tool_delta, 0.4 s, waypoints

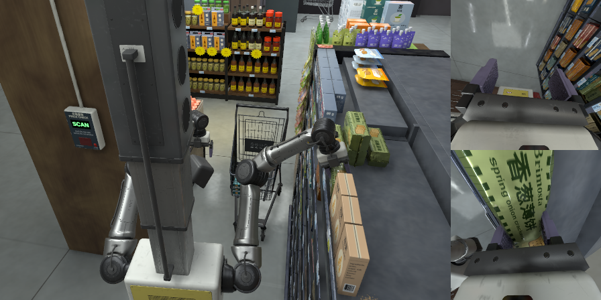R 398 701 910, 44 89 -8, 88 -45 -18, 50. L -125 842 1242, 0 100 0, 100 0 -9, 94. Base. Camera 2203, 0 55 83, 100 1 0

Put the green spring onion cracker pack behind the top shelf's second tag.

R500499511509500500497 L500500500 B500500500
